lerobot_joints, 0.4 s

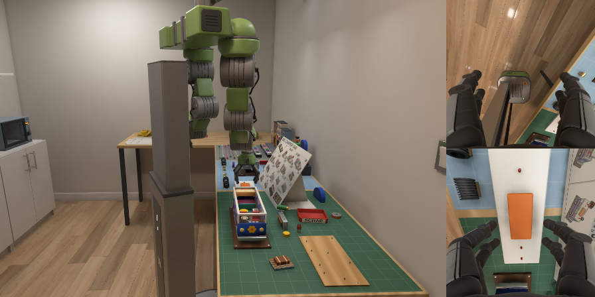R joints -57 15 24 51 144 110 -136, 340 210 869, 0 0 -100, 93 -37 0, 77, tips 19 -47 147, 18 46 146, -18 47 147, -18 -47 147. L joints 92 -22 57 82 70 -159 158, 68 548 1006, 0 -1 -100, 100 1 0, 126, tips 18 74 147, 18 -74 147, -18 -74 147, -18 74 147. Torso joints 841. Base. Camera -375 -1106 1407, 39 89 -24, 92 -40 0
{"right_j1.pos": -57.5, "right_j2.pos": 15.1, "right_j3.pos": 23.7, "right_j4.pos": 51.2, "right_j5.pos": 144.4, "right_j6.pos": 109.7, "right_j7.pos": -136.1, "right_grip.pos": 61, "right_thumb_x.pos": 18.6, "right_thumb_y.pos": -47.0, "right_thumb_z.pos": 146.5, "right_index_x.pos": 18.4, "right_index_y.pos": 46.3, "right_index_z.pos": 146.3, "right_middle_x.pos": -18.4, "right_middle_y.pos": 46.8, "right_middle_z.pos": 146.8, "right_ring_x.pos": -18.4, "right_ring_y.pos": -46.9, "right_ring_z.pos": 146.9, "left_j1.pos": 92.1, "left_j2.pos": -22.5, "left_j3.pos": 57.3, "left_j4.pos": 81.6, "left_j5.pos": 69.6, "left_j6.pos": -158.7, "left_j7.pos": 158.1, "left_grip.pos": 100, "left_thumb_x.pos": 18.4, "left_thumb_y.pos": 74.0, "left_thumb_z.pos": 146.6, "left_index_x.pos": 18.4, "left_index_y.pos": -74.1, "left_index_z.pos": 146.5, "left_middle_x.pos": -18.4, "left_middle_y.pos": -74.1, "left_middle_z.pos": 146.5, "left_ring_x.pos": -18.4, "left_ring_y.pos": 74.1, "left_ring_z.pos": 146.5, "t1.pos": 840.7, "forward.pos": 0.0, "left.pos": 0.0, "turn_left.pos": 0.0}

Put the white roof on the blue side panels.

{"right_j1.pos": -57.5, "right_j2.pos": 17.7, "right_j3.pos": 19.5, "right_j4.pos": 48.6, "right_j5.pos": 147.7, "right_j6.pos": 103.2, "right_j7.pos": -132.5, "right_grip.pos": 62, "right_thumb_x.pos": 18.6, "right_thumb_y.pos": -47.0, "right_thumb_z.pos": 146.5, "right_index_x.pos": 18.4, "right_index_y.pos": 46.0, "right_index_z.pos": 146.3, "right_middle_x.pos": -18.4, "right_middle_y.pos": 47.2, "right_middle_z.pos": 146.8, "right_ring_x.pos": -18.4, "right_ring_y.pos": -47.3, "right_ring_z.pos": 146.9, "left_j1.pos": 92.1, "left_j2.pos": -22.5, "left_j3.pos": 57.3, "left_j4.pos": 81.6, "left_j5.pos": 69.6, "left_j6.pos": -158.7, "left_j7.pos": 158.1, "left_grip.pos": 100, "left_thumb_x.pos": 18.4, "left_thumb_y.pos": 74.0, "left_thumb_z.pos": 146.6, "left_index_x.pos": 18.4, "left_index_y.pos": -74.1, "left_index_z.pos": 146.5, "left_middle_x.pos": -18.4, "left_middle_y.pos": -74.1, "left_middle_z.pos": 146.5, "left_ring_x.pos": -18.4, "left_ring_y.pos": 74.1, "left_ring_z.pos": 146.5, "t1.pos": 840.7, "forward.pos": 0.2, "left.pos": 0.1, "turn_left.pos": 0.0}
